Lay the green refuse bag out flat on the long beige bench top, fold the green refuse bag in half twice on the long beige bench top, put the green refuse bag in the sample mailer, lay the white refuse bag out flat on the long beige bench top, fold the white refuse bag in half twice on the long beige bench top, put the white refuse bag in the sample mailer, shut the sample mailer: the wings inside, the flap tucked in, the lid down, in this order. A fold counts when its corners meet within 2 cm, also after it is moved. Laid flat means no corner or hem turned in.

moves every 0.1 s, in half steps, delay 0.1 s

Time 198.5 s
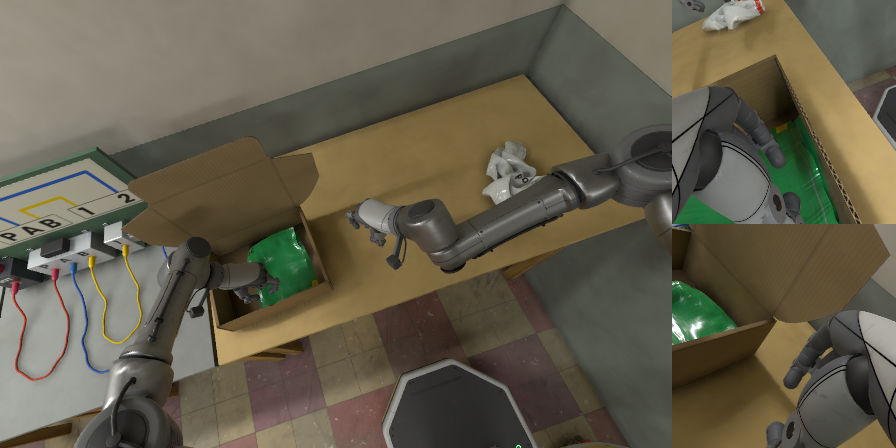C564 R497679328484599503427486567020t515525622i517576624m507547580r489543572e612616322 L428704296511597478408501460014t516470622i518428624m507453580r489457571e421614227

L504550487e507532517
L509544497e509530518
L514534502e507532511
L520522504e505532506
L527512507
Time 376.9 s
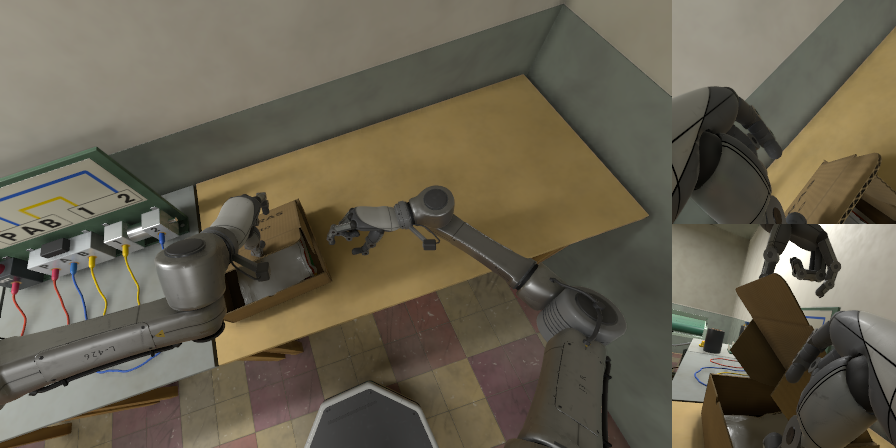C564 R484674317434567465425437522035t514516626i516586627m507547580r489543571e594662269 L446642318501598518493518402035t514485626i516414627m507453580r489457571e371579234

hold
hold
Rt500500501
hold
hold
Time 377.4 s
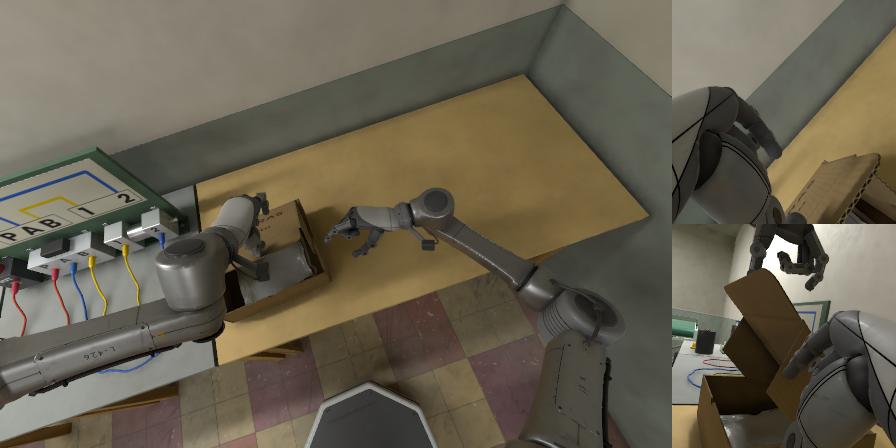C564 R484675318433566465426438526046t512509633i516594634m507547580r489543571e594662269 L446642318501598518493518402035t514485626i516414627m507453580r489457571e371579234

R497496497
R496496499t500499500
hold
hold
R496504505490512498500
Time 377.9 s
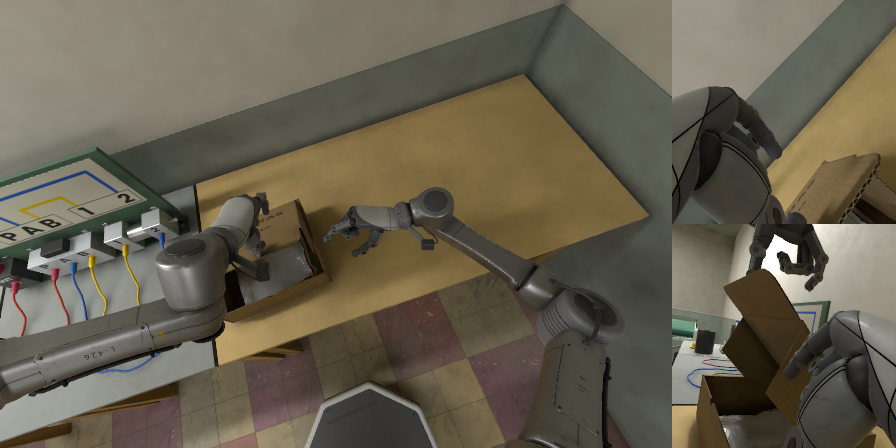C564 R483675318433566465426438526046t512508633i516594634m507547580r489543571e593662269 L446642318501598518493518402035t514485626i516414627m507453580r489457571e371579234

R494510510479524498500
R493514512475528499500
R492514514473528498500
R490512513473528498500
R490512513475528499500
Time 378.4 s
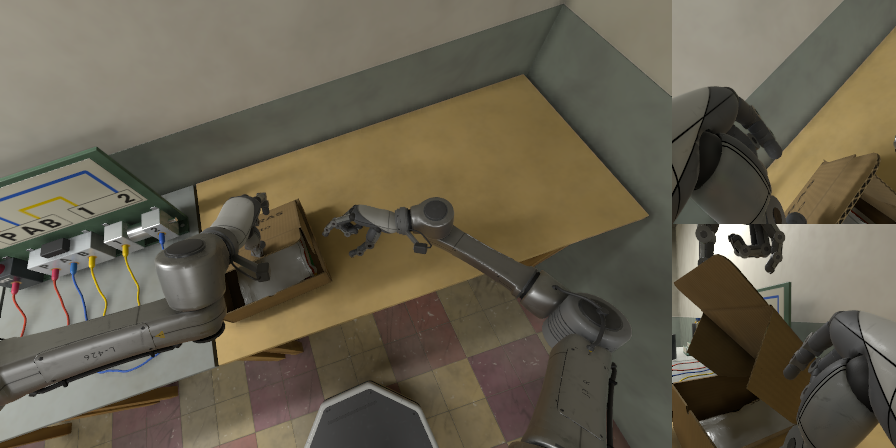C564 R482678322427560467433448553046t512508633i516594634m507547580r489543571e596663267 L447642318501598518493518402035t514485626i516414627m507453580r489457571e371579234

R490512513475528499500
R492512514475528499500
R492512514475528499500
R492514514475528499500
R490512513475528499500
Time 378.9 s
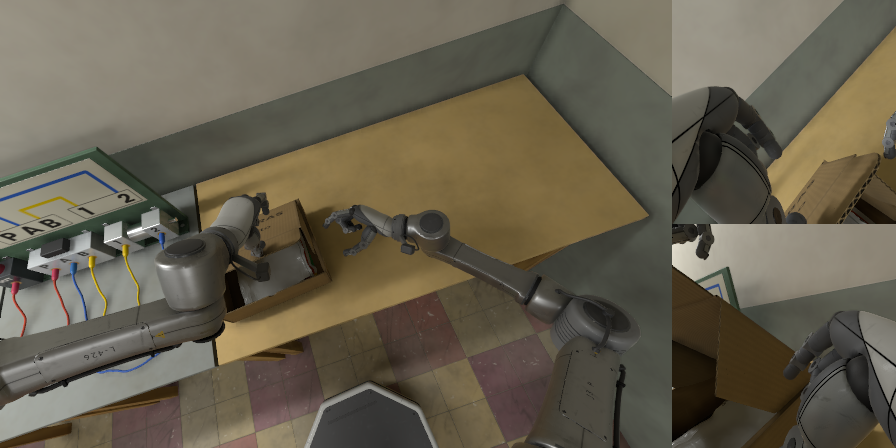C564 R479681327420553473450465579046t512508633i516594634m507547580r489543571e598662265 L447642318501598518493518402035t514485626i516414627m507453580r489457571e371579234

R490510513475528499500
R490510513473528498500
R493512512474528496500
R493512512475526497500
R490510513475526499500e493468523
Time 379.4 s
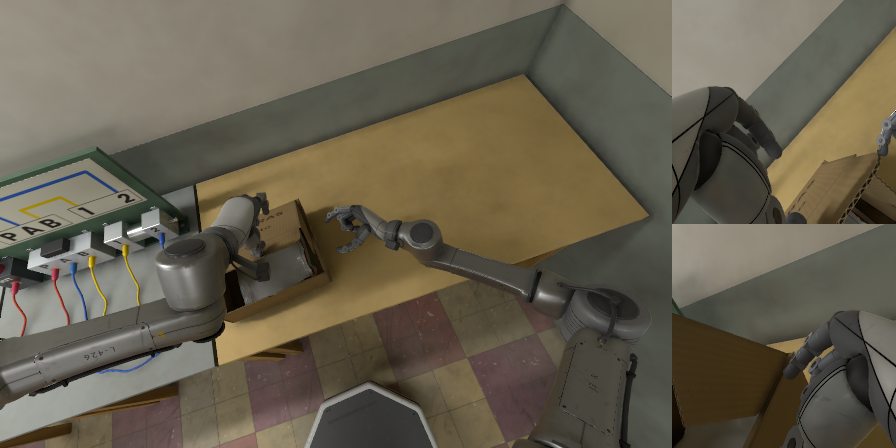C564 R477685331415549481472487595046t512508633i516594635m507547580r489543571e599655269 L446642318501598518493518402035t514485626i516414627m507453580r489457571e371579234

R487510510475526497500e487476523
R483512506478524496500
R473508498486516497500
R463506490492510499500e472516517
R455502483e469526514
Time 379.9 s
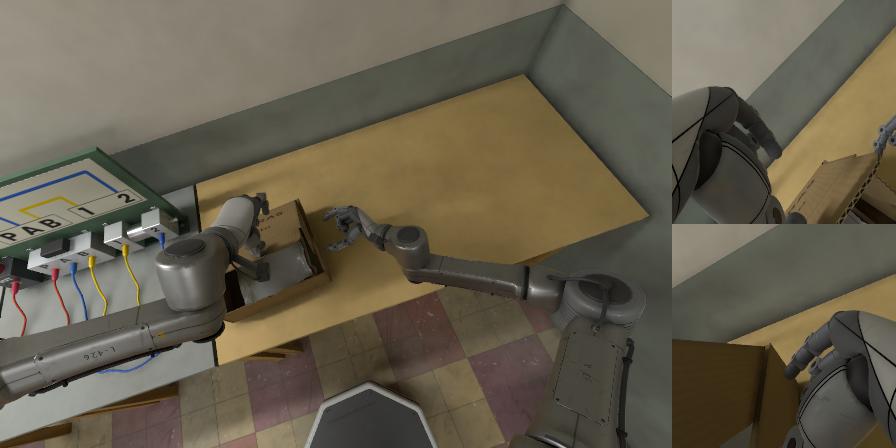C564 R472688334412547489490506599046t512508633i516594635m507547580r489543571e596649274 L446642318501598518493518402035t514485626i516414627m507453580r489457571e371579234

R452502479
R458500481
R465500484
R480500490
R491500495
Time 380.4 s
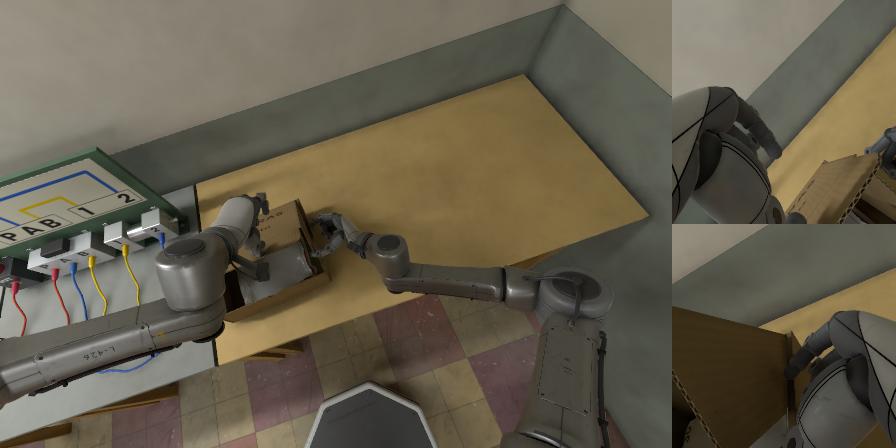C564 R462689330412547489492507599046t512508633i516594635m507547580r489543571e589655277 L446642318501598518493518402035t514485626i516414627m507453580r489457571e371579234

R497504497
R499508497
R499512497
R499514497
R499512497
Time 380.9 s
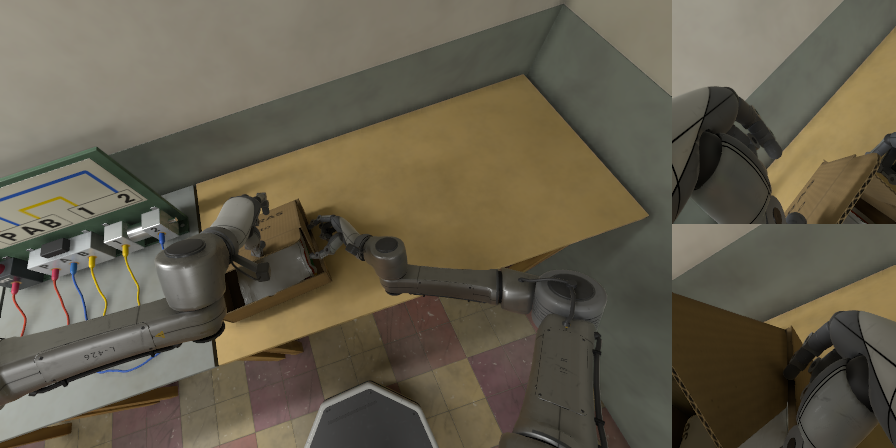C564 R461691330412547489492507599046t512508633i516594635m507547580r489543571e588657276 L447642318501598518493518402035t514485626i516414627m507453580r489457571e371579234

R500510496
R499510497
Ri497500500
hold
R497506497496500499500
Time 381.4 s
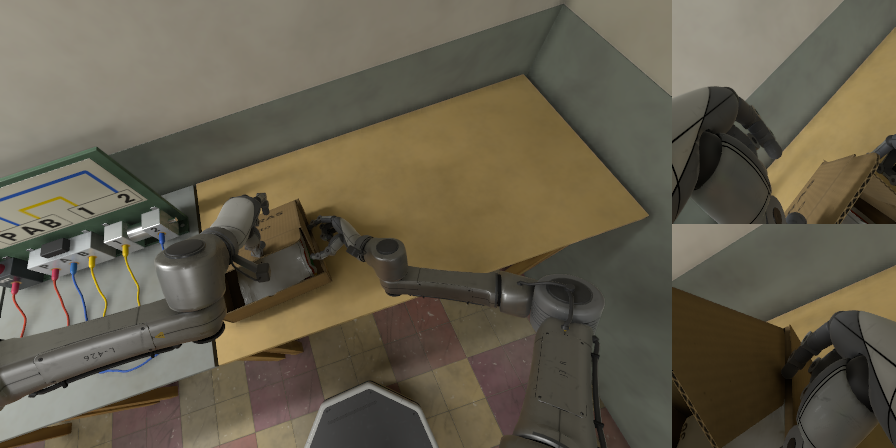C564 R462692330412546490492505600046t512508633i519593635m507547580r489543571e588660275 L447642318501598518493518402035t514485626i516414627m507453580r489457571e371579234

Ri496501500
Ri495501499 L499500497
L499506491504500500500
R499508497i495501499 L502514484511500500500
Ri494501500 L506522474515500500500
L508528469520498499500t500500499e481542503
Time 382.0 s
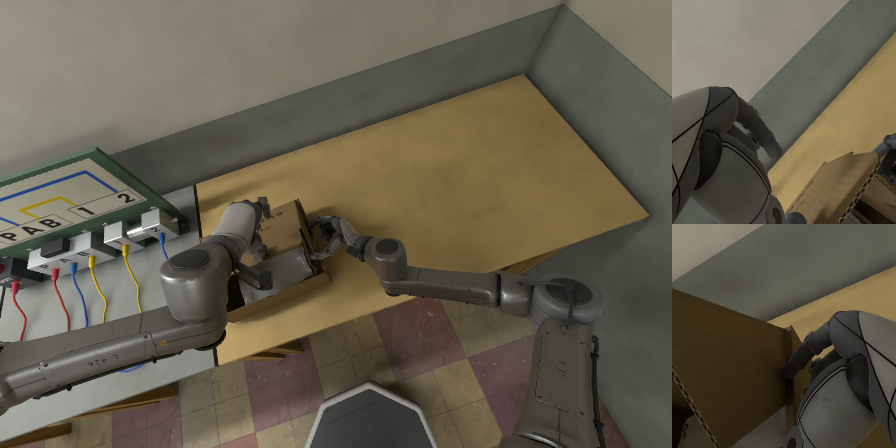C564 R461692330412546490492505600046t512508633i518594634m507547580r489543571e588660275 L447644316501597523493523403035t514484626i516414627m507453580r489457571e369581234

L506530468525498497500e481552503
L505528470529500496500
L505526472531500497500t500501500
Ri494501499 L504524474536500497500
L504522474537500497500
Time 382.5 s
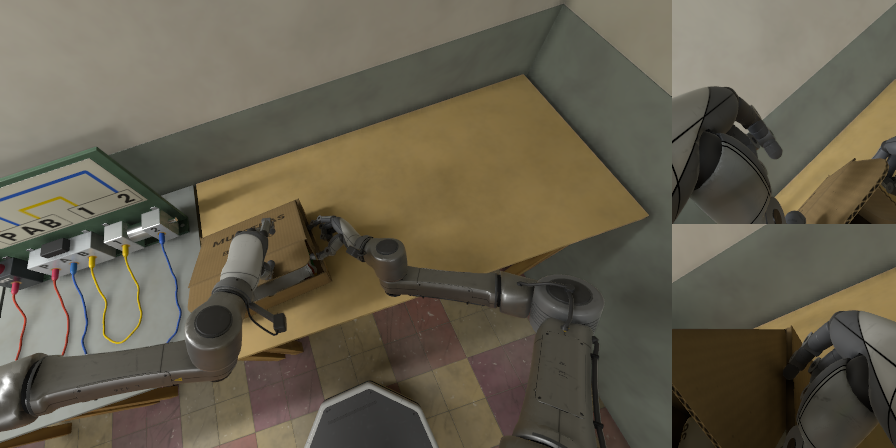C564 R461692330412546490492504600047t512507633i517593635m507547580r489543571e588660275 L449650309502589546494546411034t514484625i516414627m507453580r489457571e365594235

Rt500501500 L503524475537500497500e492580505
Rt500502500 L504532480536500497500e500580506
Re496490509 L502538484533500498500t499503501e500580504
Ri493501499 L501544492527500498500t499504501e503574503
Ri493501500 L499548497520500497500e506564502
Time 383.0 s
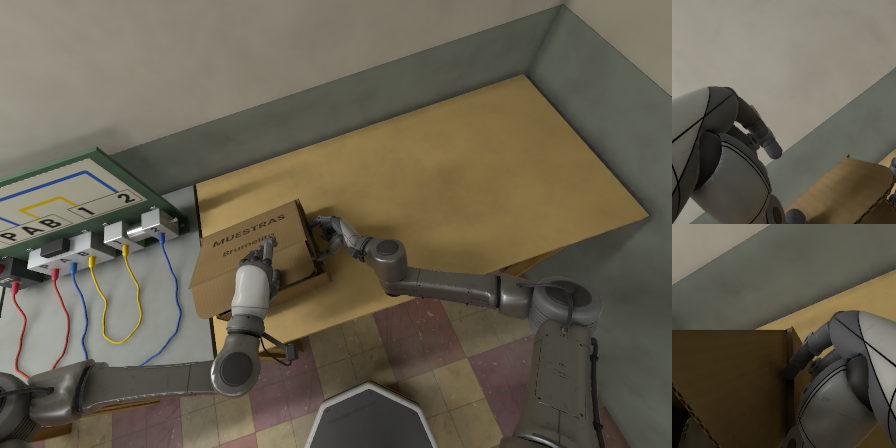C564 R461692330412546491491503600047t512507633i517594634m507547580r489543571e588661275 L450656305504571571495571429032t514482626i516414627m507453580r489457571e363614236

R500508500493498497500t501503501 L498544506513500499500t499506501
R501508503493492497500 L496540511509500499500t499508501
R503510503491482496500 L495534513t498509501
R505510508491472496500t501504500 L492524514t498510501
R506512511491466496500i494500499 L493518512
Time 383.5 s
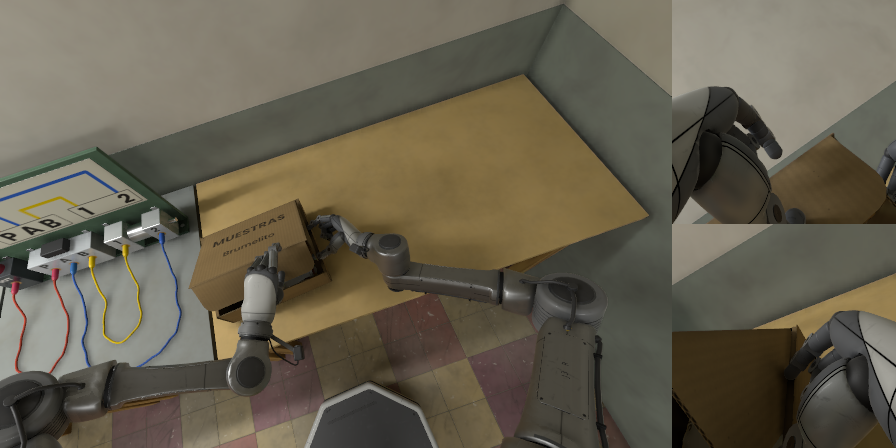C564 R462692330413546483482503598048t511507634i516594635m507547580r489543571e588658276 L449664307505564576496577436033t514483625i516414627m507453580r489457571e364625236

R506512511491462496500t501504499 L493514512t499507501
R507512509493464495500 L493514512
R507514509495468496500i495501499 L491516512
R505512504495478496500t500498500 L491524512e502508501
R503512499493488495500i496503499 L491534512t500501501e506514502
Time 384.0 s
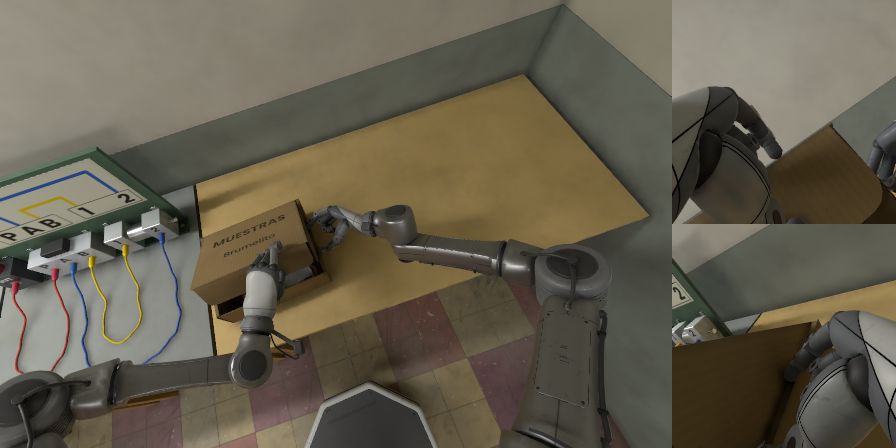C564 R464692332422546458454504589042t512511633i515592634m507547580r489543571e585644285 L448668310505564576496576436039t513489626i516414627m507453580r489457571e364627236

Rt500497500i496503500 L495540509t500500501
R500512496495498496500i496503500 L497542503t500498500
L498544499t500497500
L499542497t501496500i501500500e504522500
L498538499
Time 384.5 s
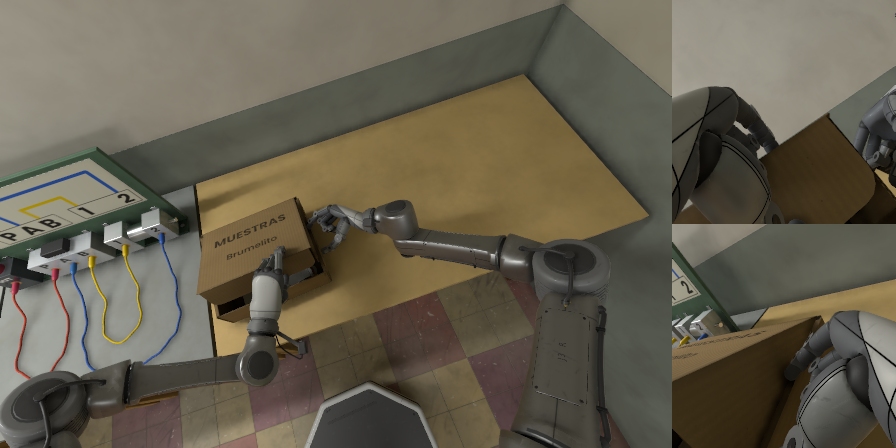C564 R465692332424546455451504587046t512508633i515594634m507547580r489543571e583641286 L449677309505564577496577436040t513489626i516413627m507453579r489457571e365633235

L497534503t501495499m500501501
Ri497501500 L496530505t501494499i500501500m500500502
L493524506t501494499
L495516509i500501500m500500503r500500502
Lt501495500
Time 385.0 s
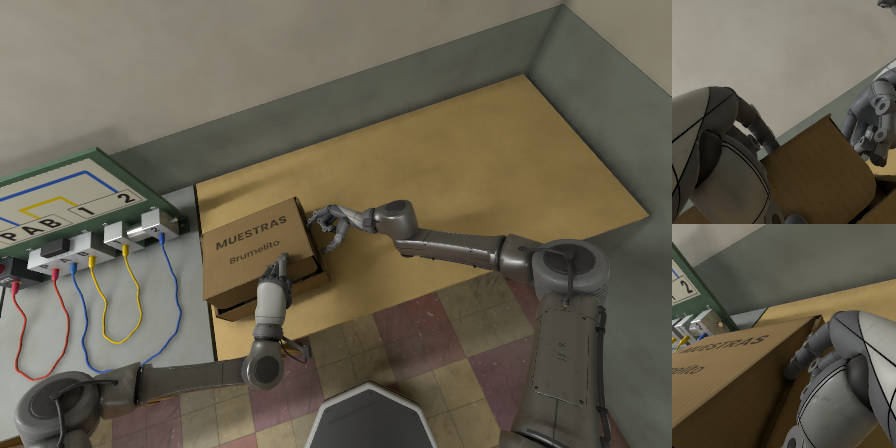C564 R465692332424546455451505587047t512508633i516594635m507547580r489543571e583641286 L449683308504564577496577437036t513486625i516413626m507454579r489457571e366638235

Li500501501m499499503
Lm499499503
L496508509r500499501
Ri497500499 L497510501t501495500m500499503
L500512496498502499500
R499510497i497500500 L503516488i501502500m500499502e503508499
R503506497 L504520480i501503500r500500499e503510499
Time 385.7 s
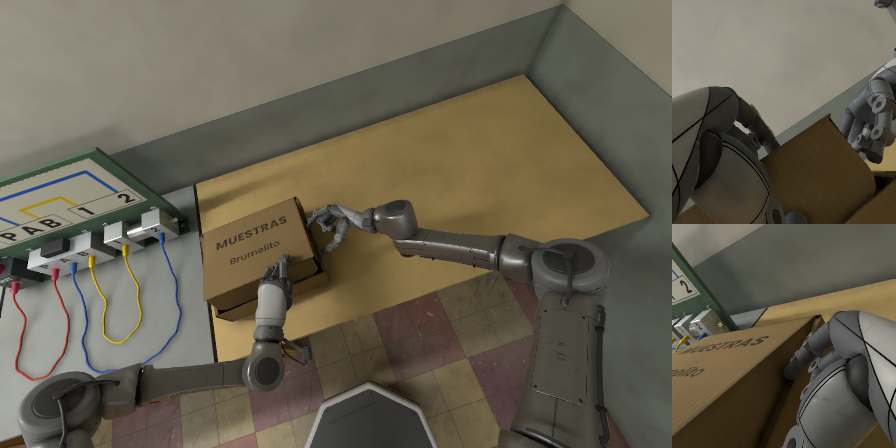C564 R464692332424546455451505587046t512508633i516594634m507547580r489543571e583641286 L449684307505564577496577436035t514484626i516412627m506453581r489456572e366640235

R514492501 L504526480e503516497
R531472508e515470500 L504532484t500501500i500506500m501500498e505520498
R551446518 L504534491t499503500i500507499
R566430524498502499500i502500500 L503536493t499505500i500507499
R568430524 L500540496t499508502i501508499
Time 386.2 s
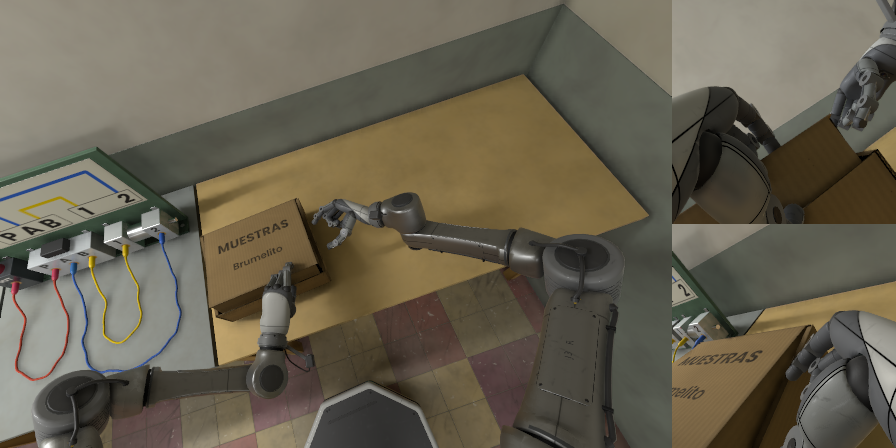C564 R471687335424547454451506587047t512508633i513594634m507547580r489543571e587635286 L450690303505564577496577437030t515478624i516411627m507453581r489456572e367644234

R562440522i502500500 L499534497
R544456515 L498532495
R523474507 L500530496t500499500e506512500
R508488501 L499526497
L499520497
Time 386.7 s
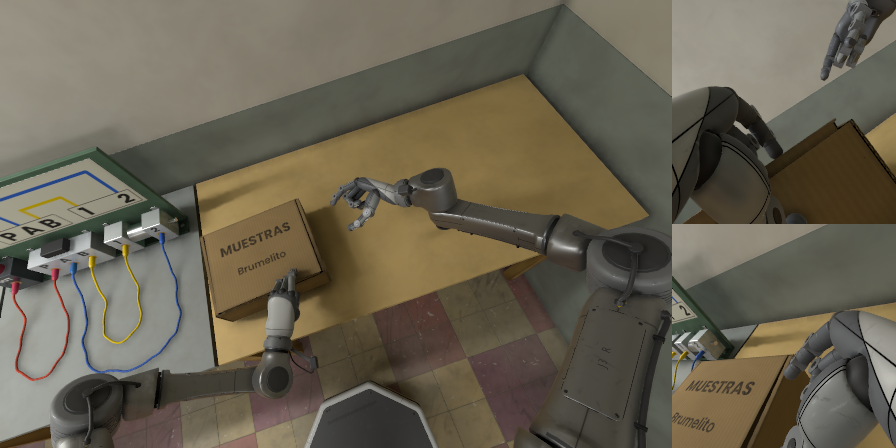C564 R484673340424546455452507588047t512508633i516594634m507547580r489543571e594622282 L450699303505564577496577436035t513485626i516415627m507453580r489456572e369649233

hold
L497498497
L498472499m499501500
L496440499497502501500t499502502i500502502e486456508
L490412492496504500500t499505505i500493506e473430504
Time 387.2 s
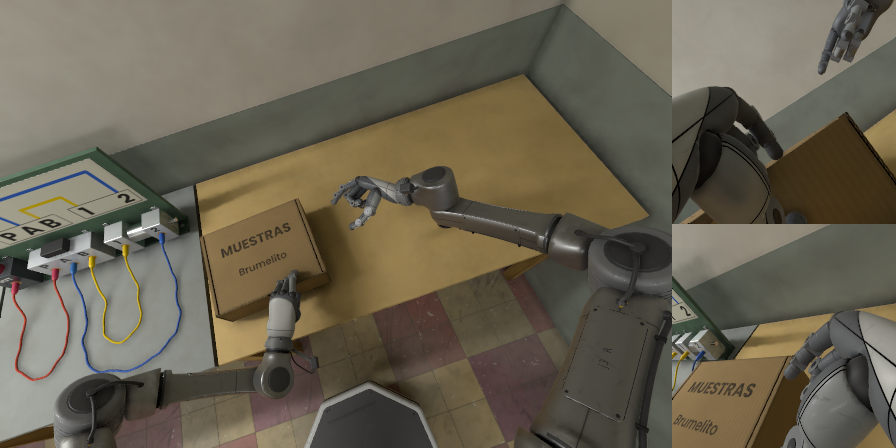C564 R485673340424546454452507587047t512508633i516594634m507547580r489543571e594622282 L450699303505564577496577436033t514484626i517417626m507453580r489456572e369650233

R500498496 L484398485491504501500t498507507i500491507e460412497
L472394478485508500500i500492505e451396483
L465400475482510502500e443386469
L466416476482510502500
L476440480486508503500
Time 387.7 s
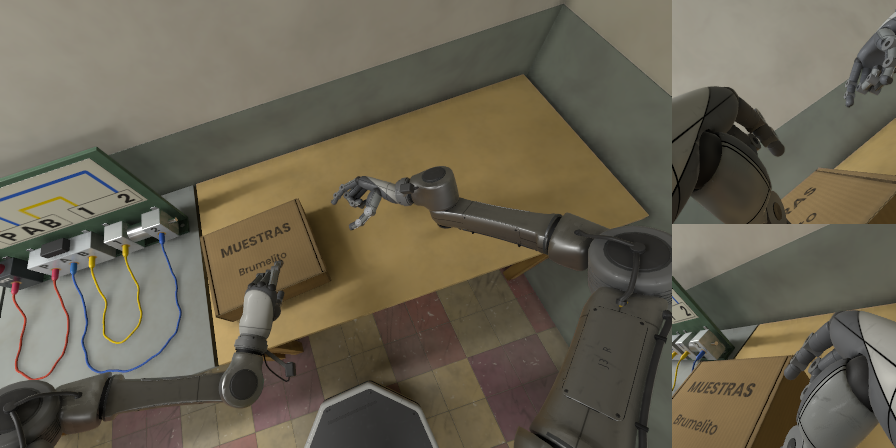C564 R485673340424546454452507587047t512508633i516594634m507547580r489543571e594622282 L445674299509572569491569429045t512492633i516407635m506453580r489456572e357625230

L487466489491504501500
hold
hold
L499500497
hold
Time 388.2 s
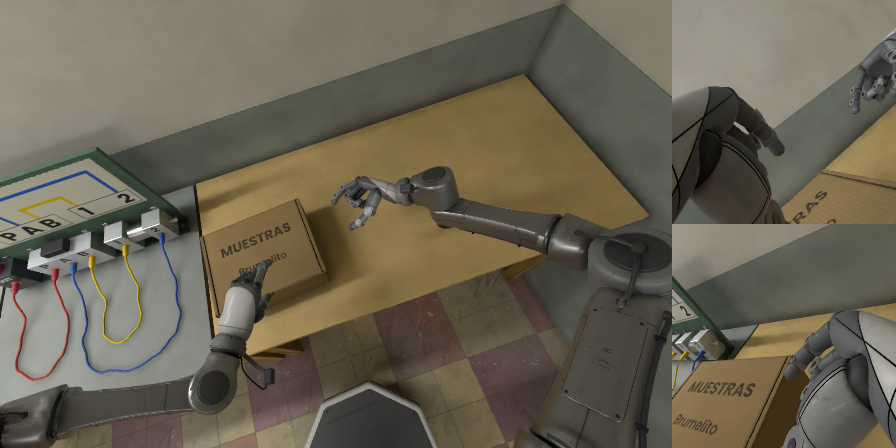C564 R485673340424546454452507587047t512508633i516594634m507547580r489543571e594622282 L442667296510577563488564424046t512492633i516407635m506453580r489456571e353615225

hold
hold
hold
hold
hold
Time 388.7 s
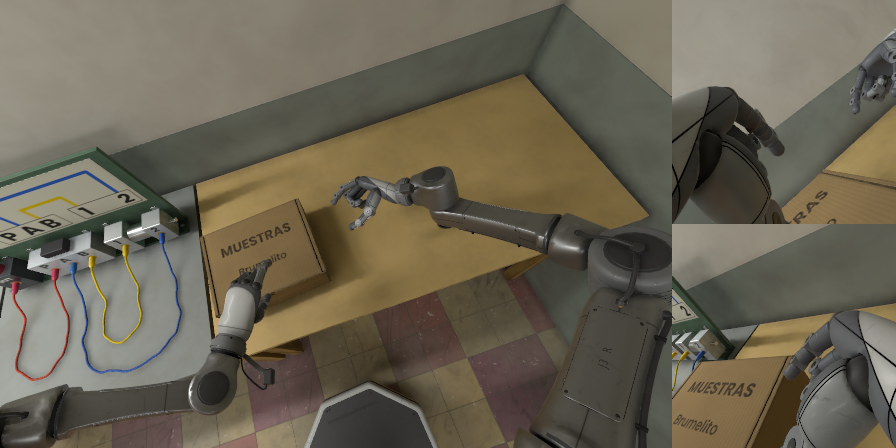C564 R485673340424546454452507587047t512508633i516594634m507547580r489543571e594622282 L442667296510577563488564424046t512492633i516407635m506453580r489456571e353615225

hold
hold
hold
hold
hold
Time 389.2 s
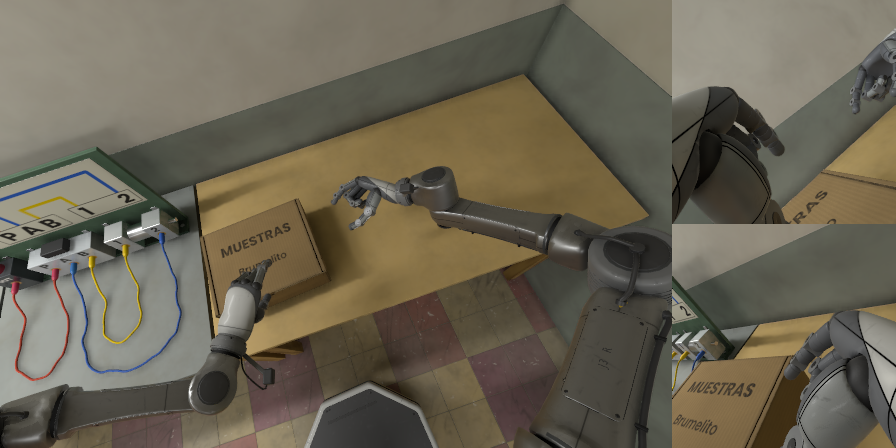C564 R485673340424546454452507587047t512508633i516594634m507547580r489543571e594622282 L442667296510577563488564424046t512492633i516407635m506453580r489456571e353615225

done
